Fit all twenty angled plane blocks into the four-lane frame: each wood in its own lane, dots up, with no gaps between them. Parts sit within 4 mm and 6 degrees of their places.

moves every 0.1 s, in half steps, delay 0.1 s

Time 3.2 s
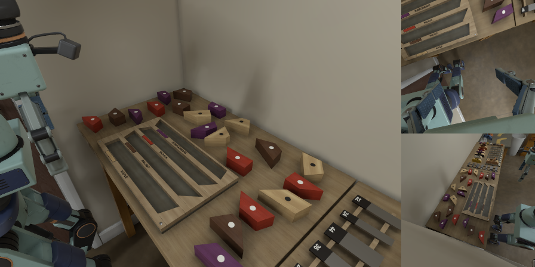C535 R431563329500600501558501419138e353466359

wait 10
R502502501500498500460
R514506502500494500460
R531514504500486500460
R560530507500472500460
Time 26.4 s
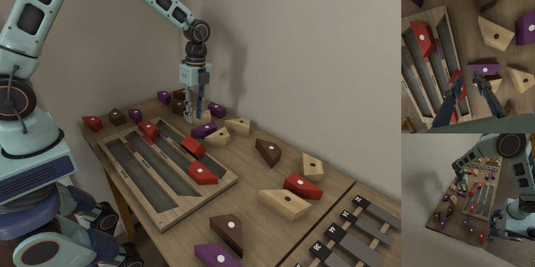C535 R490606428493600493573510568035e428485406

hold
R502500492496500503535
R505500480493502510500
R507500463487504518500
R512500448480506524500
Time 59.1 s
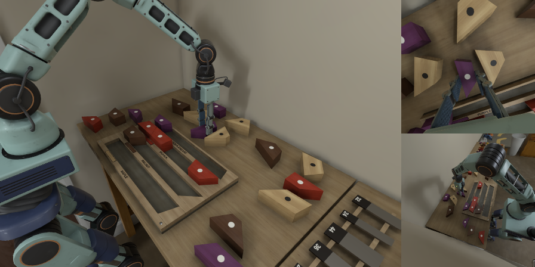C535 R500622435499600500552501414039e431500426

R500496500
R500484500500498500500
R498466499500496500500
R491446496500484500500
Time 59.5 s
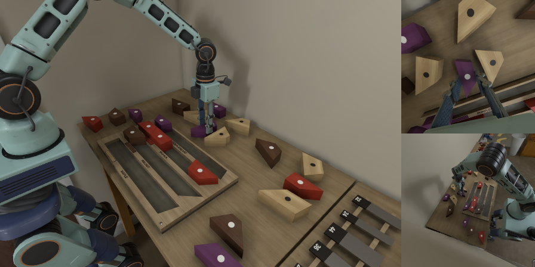C535 R500620435499600500552501415039e430499426

R481436493499470502500
R471438491498450504500
R463452489496432503500
R456476485497424505500
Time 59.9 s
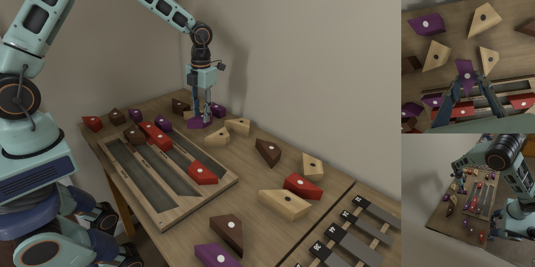C535 R495607433498600499575501434039e425491420

R454492485499420506500
R454500485498418508500
R456500485499418506500e484480477
R453498486501416507500e484480477
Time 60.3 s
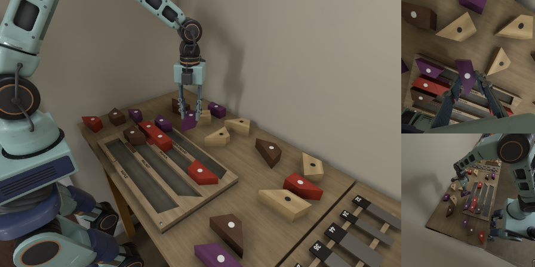C535 R485605430495600496599504488039e421484413

R453500486500418509500
R458504486500426509500
R460510490501434507500
R468524498502452505500
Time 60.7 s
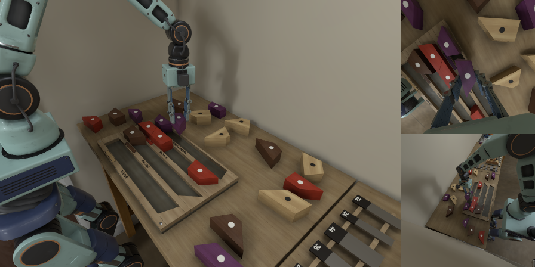C535 R476606427493600493589509546039e418480408

R475538506503470504500
R485540508501486503500
R492530507
R496516503
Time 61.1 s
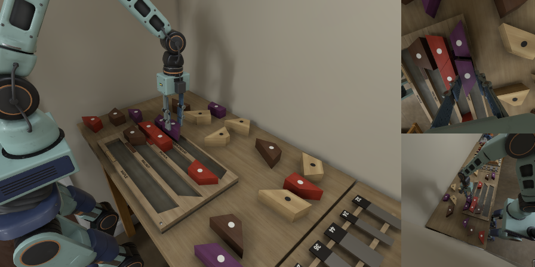C535 R471613428492599493577510562039e419481408

hold
R500500500
hold
hold
R499496502503500504500
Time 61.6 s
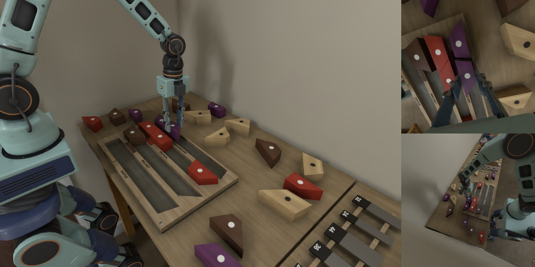C535 R471615428492599493578510562039e420481409

R500494504505500507500
R501500503505500507500
R499506502
R500508504
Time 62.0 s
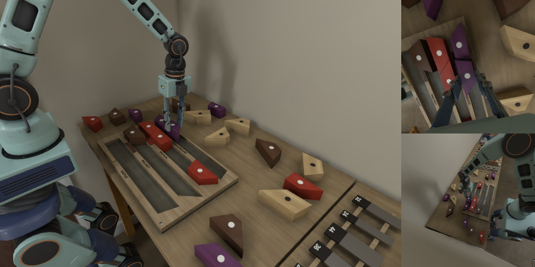C535 R471615428488599496577512563039e422482407

R503510504501500498500
R499512502505500494500
R495512497511500487500
R495510497511500487500
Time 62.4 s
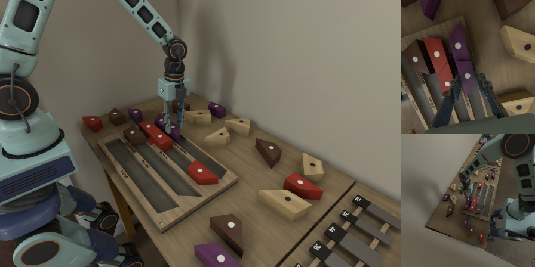C535 R470617429491600499577507563039e423482408

R495510497506500492500
hold
hold
hold
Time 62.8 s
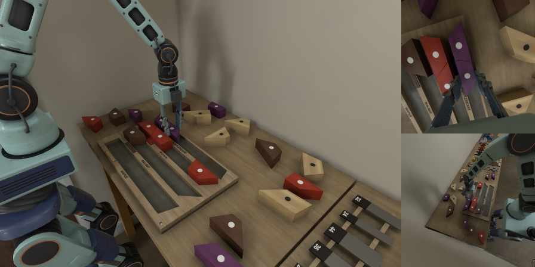C535 R469619428497600503578500563039e420480405

R500502500500500500510
R500502500500500500505
hold
hold
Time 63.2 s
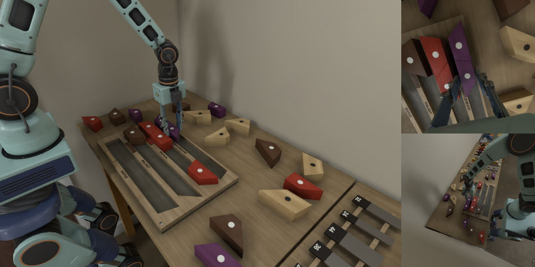C535 R469619428497600503578500563045e421480405

R500498500
R500488500
R499476502
R489468510
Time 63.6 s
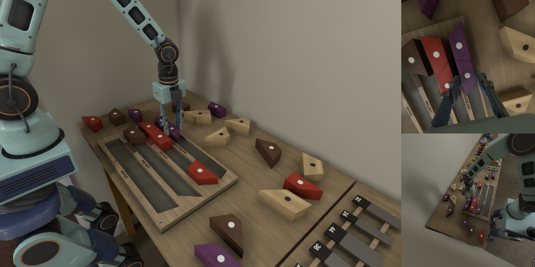C535 R469617428497600503578501563044e420480405

R476468522500502500510
R456480541498502499500
R435492557498502499500
R422500569498504499500
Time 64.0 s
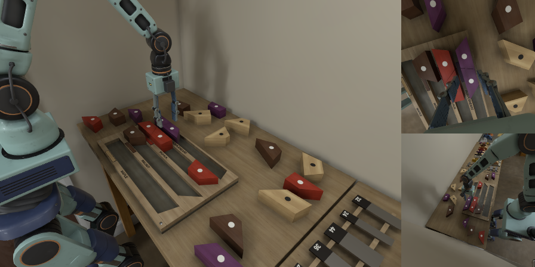C535 R464612433497600503578500562054e414477404

R415500575498504499500e454498531
R414500578498504499500
R411500579498504499500
R414500576498504499500
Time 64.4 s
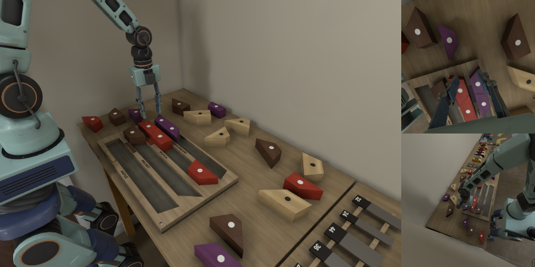C535 R444612451499600501580501559054e404476410

R418502574498504499500
R429510564
R447516546499502502500
R470518526
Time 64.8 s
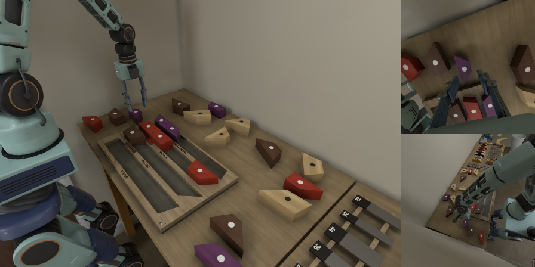C535 R428613465500600499582501558054e396477416

R487518514
R498510504
R500504500500500500500
hold
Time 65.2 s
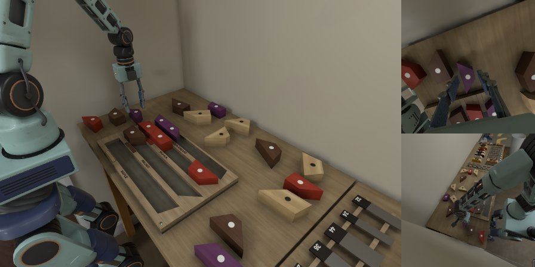C535 R424616468499600498582502557054e396479420

hold
R503512499501500498500
R501524498
R501528498
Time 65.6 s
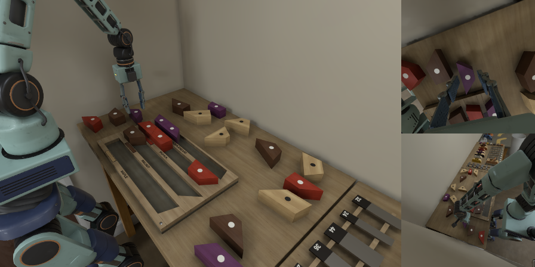C535 R424618468500600498582501557054e396480421

R501524498500500500476
hold
R499504502
hold
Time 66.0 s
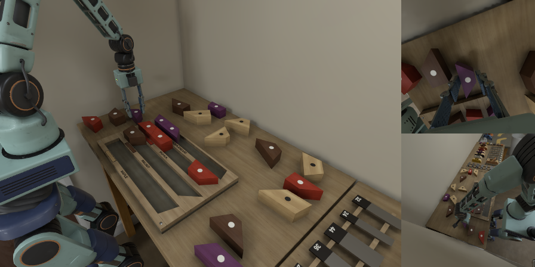C535 R424622468500600498582501557040e397482424

hold
R500500500
R500498500
R500484500
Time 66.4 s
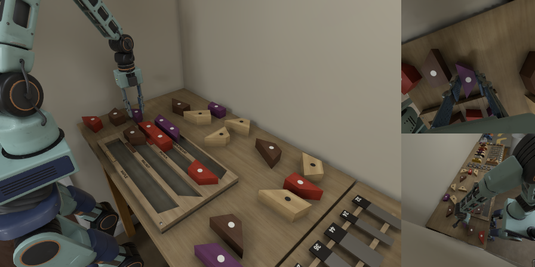C535 R424622468500600498582501557039e397482424

R502466496500504500500
R510446489500514500500
R520436481500528500500
R534438470499548502500
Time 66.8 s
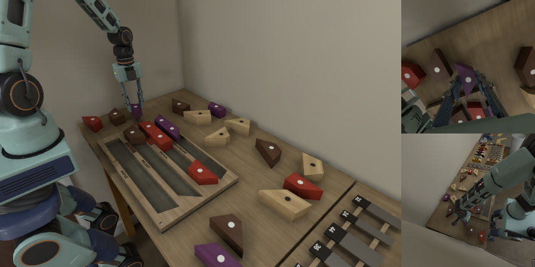C535 R426613467500600499586501551039e395479419

R544454459496566503500e492484472
R549476453496574503500
R552492452497576501500
R553500450496576500500
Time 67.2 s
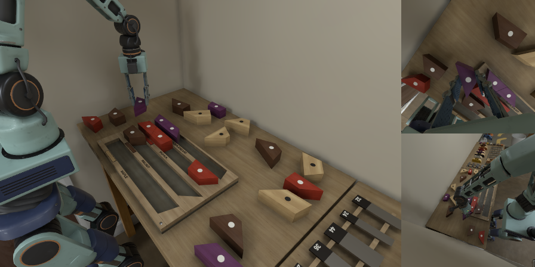C535 R434605459498600498599502511039e394475412

R553500450496578500500
R552500452496576500500
R553500450494576499500
R550500451494576499500
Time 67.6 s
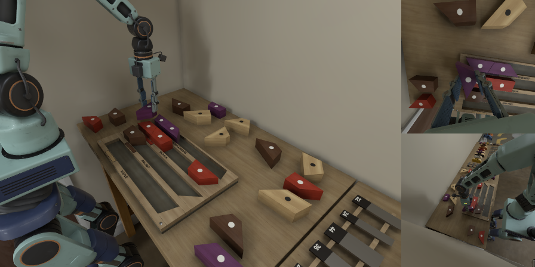C535 R447605447495600496585502448039e397475412

R550500451495576497500e511510514
R550500451496576498500e514512518
R552500452495576497500
R553500450495578497500
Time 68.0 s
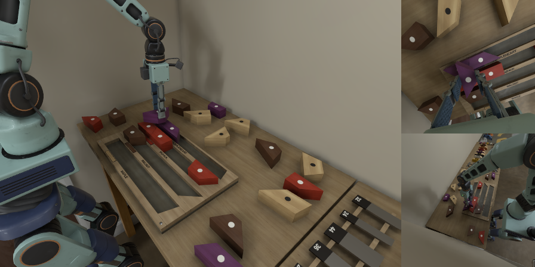C535 R457605438494600496549500413039e400477415

R552500452494576499500
R553500450494576499500
R553500450493576497500
R551500449493576497500
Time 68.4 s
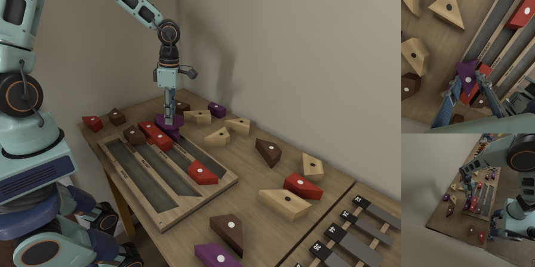C535 R470605426491600495485494401039e406481419

R550500451493576497500e529530527
R548504456493570497500
R540510464493562497500
R525524476495546497500
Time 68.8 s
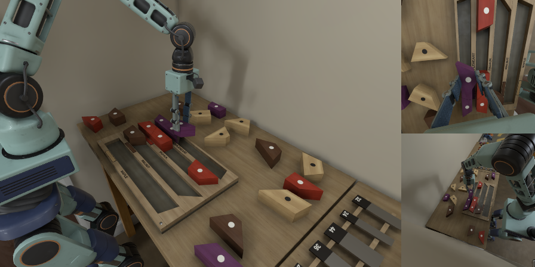C535 R479606417491599495440490421039e413487424

R511538490496528498500
R502538501498512499500
R495532506
R496518505
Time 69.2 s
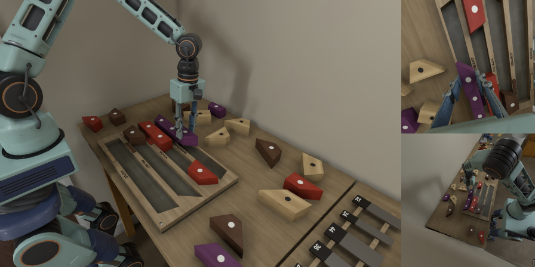C535 R483613414490599494422489438039e418493428

hold
hold
R496502503503500499500
R495506506504500500500
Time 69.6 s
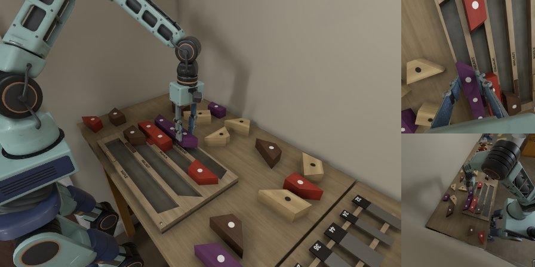C535 R482615414490599495423489438039e419494429

R498508508
R501508507
R498510504505500494500
R495510497511500487500
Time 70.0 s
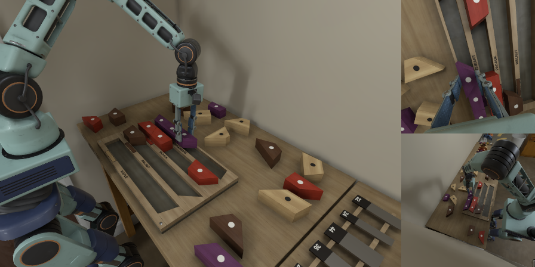C535 R482617415491599496422490438039e419494429

R495510497510500489500
R496512498505500494500
R498508499504500497500
hold
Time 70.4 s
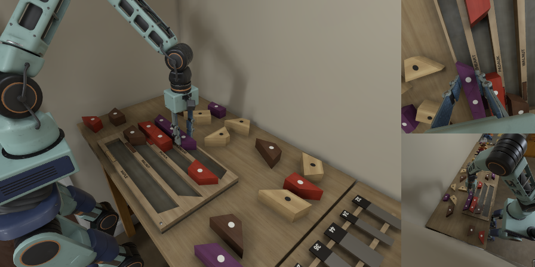C535 R481619415498600502422500437039e418490425

R500500500500500500500
R500500500
R500502500500500500510
R500500500500500500505
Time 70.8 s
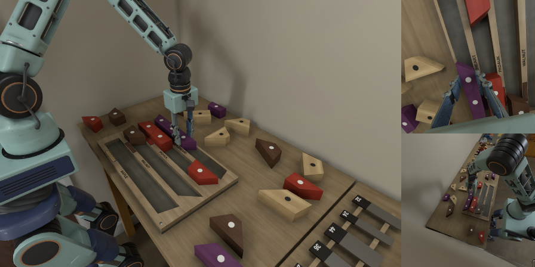C535 R481619415498600503422500437039e418490425

hold
R500500500
R500498500
R500488500
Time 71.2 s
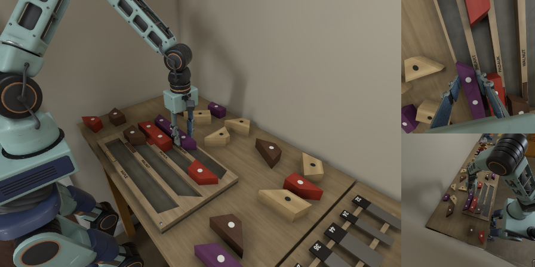C535 R481619415498600503422500437044e418490425

R501474498
R510466489e490490493
R524464478500500500523e502494492
R544478459500498500500e527504486
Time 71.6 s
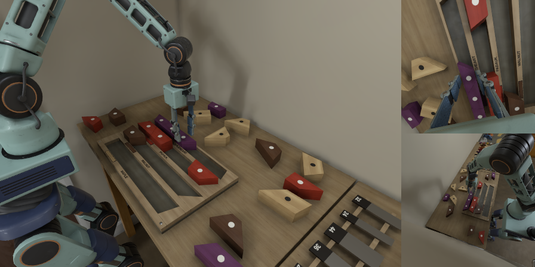C535 R481615414498600503422500437044e416488423

R562492441e553518483
R577500428500498500500e568528479
R585500421e575532474
R585500421500496500500e575536469
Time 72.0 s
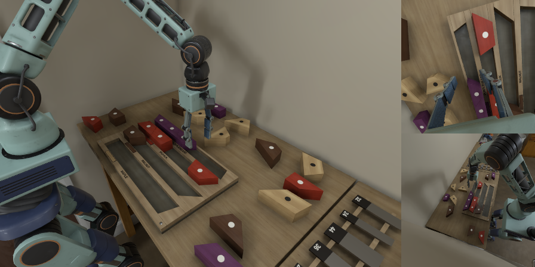C535 R496612400498600503423500436067e426491420

R585500421
R585502421499498497500
R587500420499498497500
R585500421499498497500
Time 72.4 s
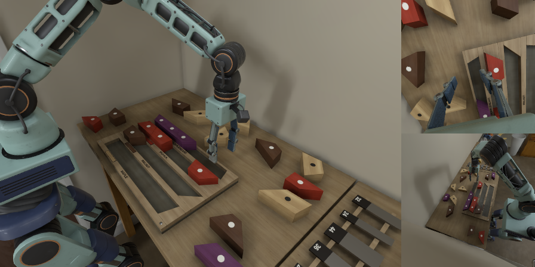C535 R515612383498600503424500435067e442500412

R585500421499496497500
R587500420
R585502421499498497500e561566434
R585502421499498497500e556574425
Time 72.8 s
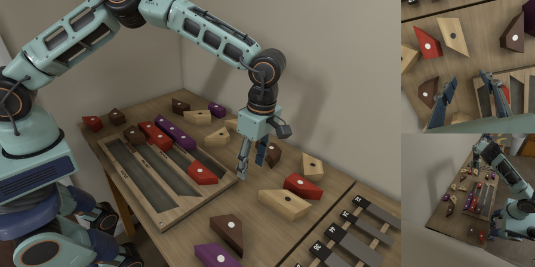C535 R534612365498600502426500433067e457512399

R582502426499498497500e551580412
R571508436499498497500
R555516451
R533518474
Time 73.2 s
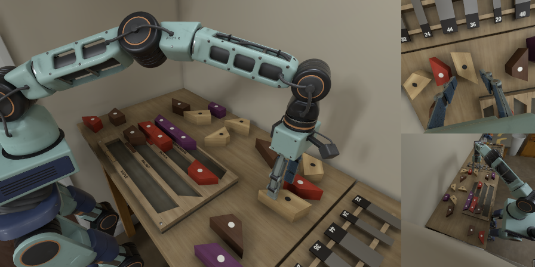C535 R549613351498600502427499432067e468530380

R516516490
R507510499
hold
R501500503501498498500
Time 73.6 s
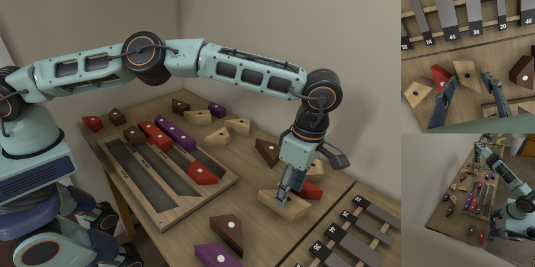C535 R553616347499600502427500432067e471538373

hold
hold
R502510501
R503522499
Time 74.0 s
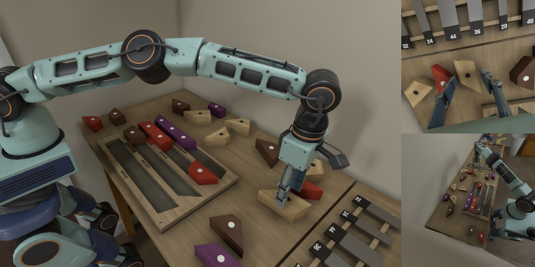C535 R553616348499600502428501431067e470537373

R501528498
R500524500500502500478
R500516500
hold
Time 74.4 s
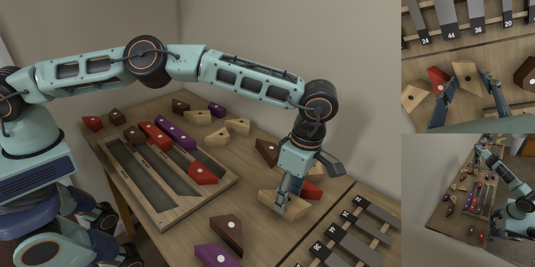C535 R553621348499600502427501431065e471540373

hold
hold
hold
R500496500
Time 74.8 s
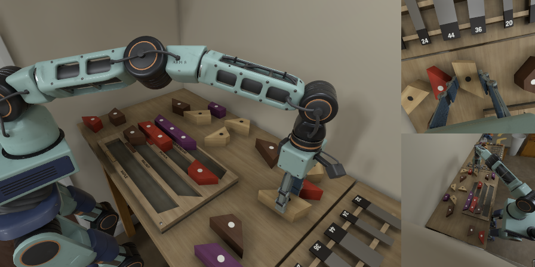C535 R554622348499600502427501432054e471540373

R498482499
R495464502
R477446502
R454436504499500502500
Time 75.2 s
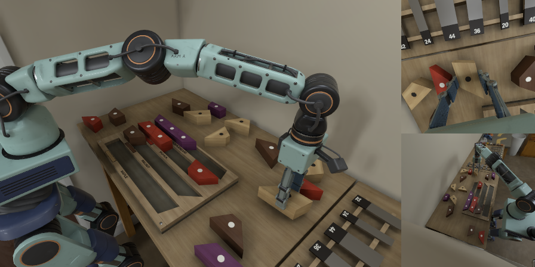C535 R553617348499600502427501432054e471537373

R424436506498502504500
R400450510497504505500e451400574
R387474512497504505500
R379490511497502505500
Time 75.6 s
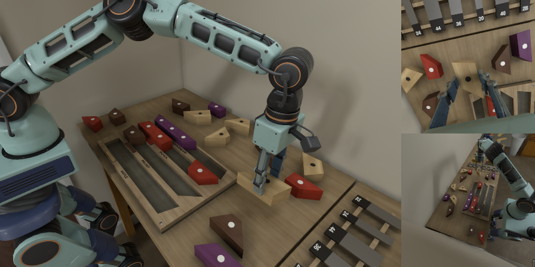C535 R535606349498600501426500433054e462516386

R378498510497502507500
R375500511497504507500
R372500512497504507500
R375498511497504505500e434444531
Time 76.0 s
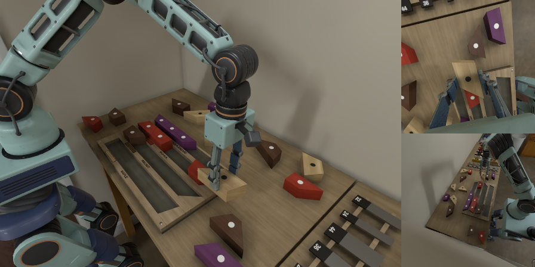C535 R508605352496600499424496435054e448499397

R376498509497504505500
R378500510497504507500
R387504510
R397508506497502505500
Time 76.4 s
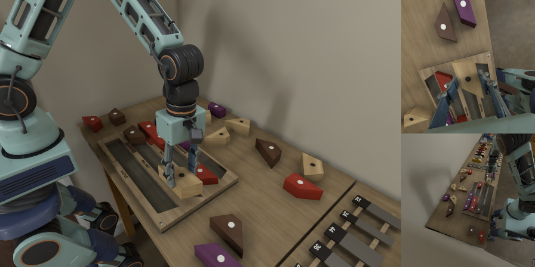C535 R481605354493600497423493437054e433486402

R427522500
R461536494498502504500
R489538490
R500532491
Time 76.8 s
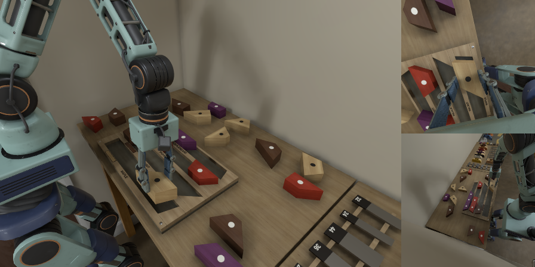C535 R467611354491599496422490438054e426482402

R504518495
hold
hold
R500498500
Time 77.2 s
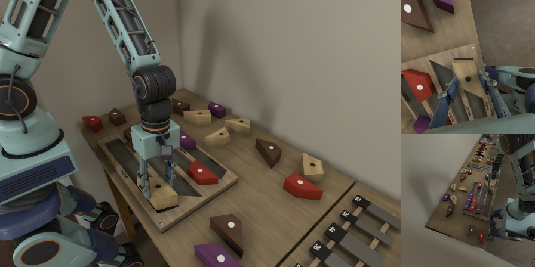C535 R468614353490599496422490438054e430484401

hold
R501504498498500499500
R501508498496500498500
R504510500
R505510503
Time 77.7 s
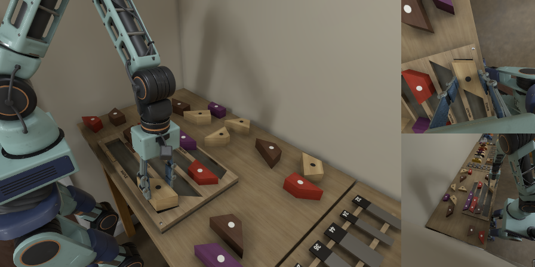C535 R468615353491599495422490438054e430484402

R503512499505500494500
R498512495508500488500
R496510494509500486500
R498510495506500492500
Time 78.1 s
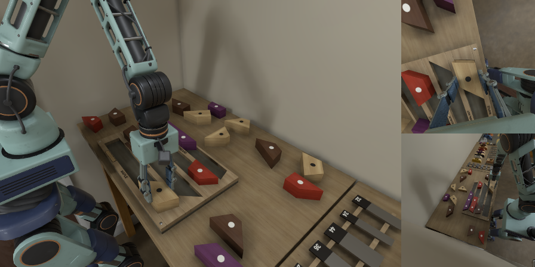C535 R468618353496600497422495438054e431484398

R499506497504500495500
R499502497
hold
hold
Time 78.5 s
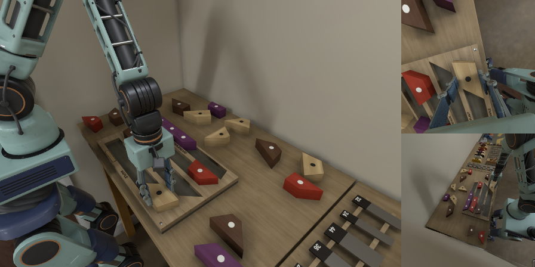C535 R468619352500600501422501438054e431482394

R500502500498500499510
R500502500498500499505
R500500500
hold
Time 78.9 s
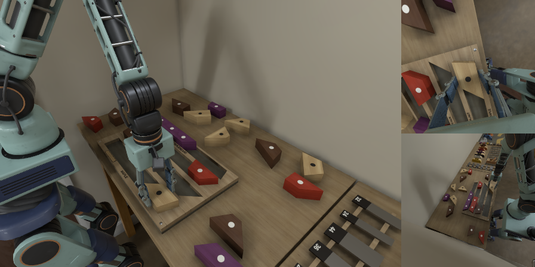C535 R468620352500600501422500438063e431482394

R500498500
R500488500
R501476498
R509466491
